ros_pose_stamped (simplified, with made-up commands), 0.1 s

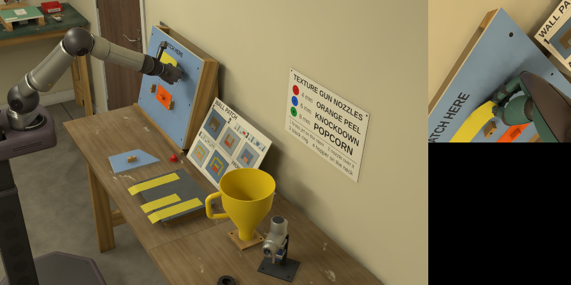R 721 50 350, 48 83 -29, 67 -56 -48, 0, tips 15 40 124, 24 50 125, 7 52 124, -10 43 56, -22 42 51. Base. Camera -215 -1934 1334, 42 74 -53, 87 -49 1
pose: {position: {x: 0.7210, y: 0.0504, z: 0.3495}, orientation: {x: -0.778, y: -0.205, z: -0.421, w: 0.420}}
gripper: {position: 0.0000}
thumb: {thumb_x: 0.0148, thumb_y: 0.0402, thumb_z: 0.1239}
index: {index_x: 0.0245, index_y: 0.0497, index_z: 0.1254}
middle: {middle_x: 0.0065, middle_y: 0.0524, middle_z: 0.1238}
ring: {ring_x: -0.0100, ring_y: 0.0431, ring_z: 0.0559}
little: {little_x: -0.0217, little_y: 0.0421, little_z: 0.0512}
base: {forward: 0.0000, left: 0.0000, turn_left: 0.000}

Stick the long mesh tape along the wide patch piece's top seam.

pose: {position: {x: 0.7211, y: 0.0502, z: 0.3487}, orientation: {x: -0.776, y: -0.206, z: -0.423, w: 0.420}}
thumb: {thumb_x: 0.0171, thumb_y: 0.0522, thumb_z: 0.1194}
index: {index_x: 0.0216, index_y: 0.0430, index_z: 0.1227}
middle: {middle_x: 0.0057, middle_y: 0.0466, middle_z: 0.1210}
ring: {ring_x: -0.0103, ring_y: 0.0425, ring_z: 0.0561}
little: {little_x: -0.0212, little_y: 0.0416, little_z: 0.0516}
base: {forward: 0.0001, left: 0.0000, turn_left: 0.000}
